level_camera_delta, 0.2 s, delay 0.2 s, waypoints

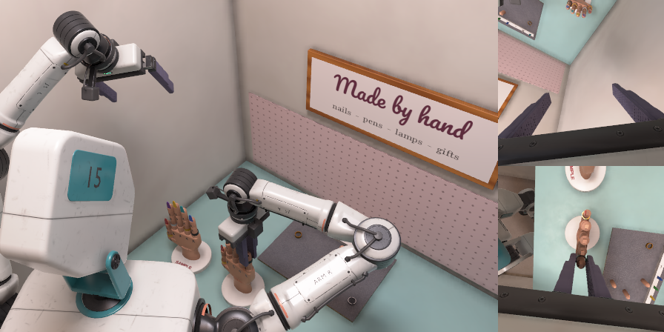R -58 941 676, 0 100 0, 66 0 75, 21. L -280 551 862, 15 82 55, -99 15 4, 128. Base. Camera 1930, -4 68 73, 100 6 0

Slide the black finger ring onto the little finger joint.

R500531500500499500479 L499500500 B500500500
